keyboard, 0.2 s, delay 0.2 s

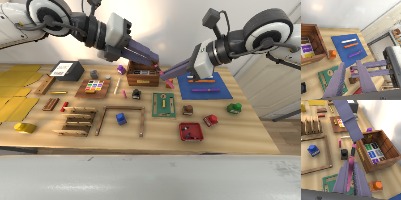R 58 272 300, -64 71 30, 43 0 90, 12. L 4 221 325, 77 58 28, 64 -71 -30, 29. Base. Head 0 56. Camera 453, 0 83 56, 100 0 0

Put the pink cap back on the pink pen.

R> x12 L> a25 f3 k5 q6 j4
